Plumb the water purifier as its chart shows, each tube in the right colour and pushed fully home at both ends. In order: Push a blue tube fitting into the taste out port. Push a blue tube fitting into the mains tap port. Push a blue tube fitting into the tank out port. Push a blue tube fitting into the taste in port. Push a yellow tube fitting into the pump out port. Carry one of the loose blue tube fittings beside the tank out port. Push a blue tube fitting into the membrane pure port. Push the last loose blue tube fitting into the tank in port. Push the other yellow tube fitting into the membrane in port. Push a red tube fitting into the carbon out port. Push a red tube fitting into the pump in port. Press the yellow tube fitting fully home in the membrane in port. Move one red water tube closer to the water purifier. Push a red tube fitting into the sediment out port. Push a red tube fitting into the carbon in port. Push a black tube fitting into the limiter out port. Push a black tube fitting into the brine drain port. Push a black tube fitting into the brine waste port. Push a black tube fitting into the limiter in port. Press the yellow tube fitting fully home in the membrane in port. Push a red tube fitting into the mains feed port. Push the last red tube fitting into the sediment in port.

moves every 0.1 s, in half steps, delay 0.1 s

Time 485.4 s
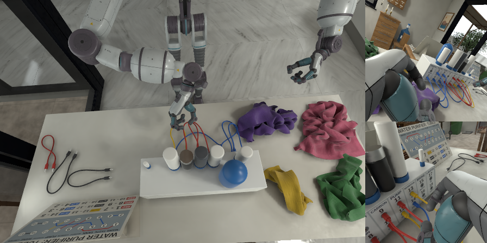C564 R492704343530581449414500449012t524535633i526581636m509554593e392639406 L621695403411543488495517598011t524464633i526419635m509445593e668607520

R454490561503462502500e401462550
R452490560504462500500e404462557
R452488560504462500500e405462563
R451488561503462502500e408460569
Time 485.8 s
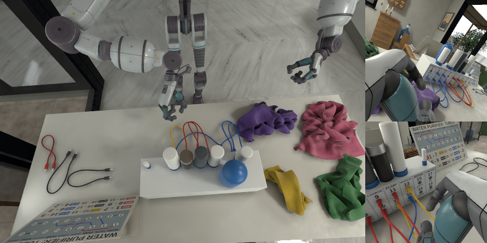C564 R481701358542583463433500426012t524535633i526581636m509555593e366629420 L621696403411543488495517598011t524464633i526419635m509445593e668608520

R454488561503462502500e414460575
R454488561503462502500e418458580
R452490560503462502500e422458585
R452490560503462502500e424460589
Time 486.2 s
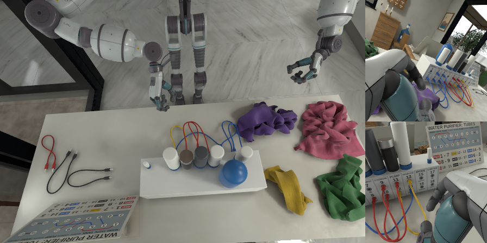C564 R472699372548585476456500410012t524535633i526581636m509555593e349621436 L621695403411543488495517598011t524464633i526419635m509445593e668607520

R452488560502462501500e433458593
R454490561502462501500
R455488559501462503500
R457492556502466504500
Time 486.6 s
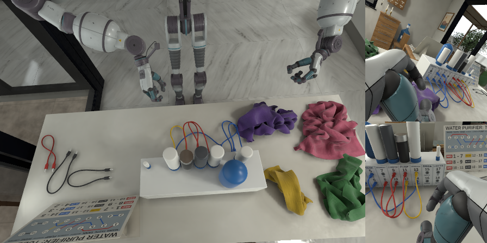C564 R463696384550586489479500402012t524535633i526581636m509555593e338614451 L621695402411543488495517598011t524464633i526419635m509445593e668607520

R463490547503470502500
R469492537502476501500
R477496525500482500500
R489498514502488501500
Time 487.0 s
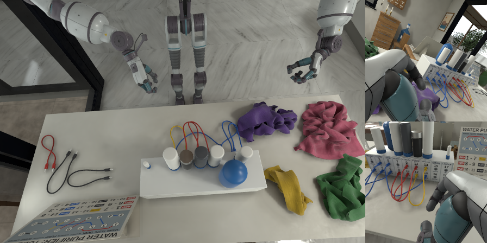C564 R455694396549587500502499400012t524535633i526581636m509555593e329608470 L621695403411543488495517598011t524464633i526419635m509445593e668607520

R495500504503496499500
hold
hold
hold
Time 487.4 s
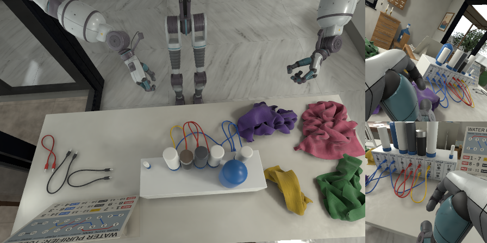C564 R454694397550587503505500400012t524535633i526581636m509555593e329608471 L621696403411543488495517598011t524464633i526419635m509445593e668607520

hold
hold
R498500499
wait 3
B501498500
B503494500
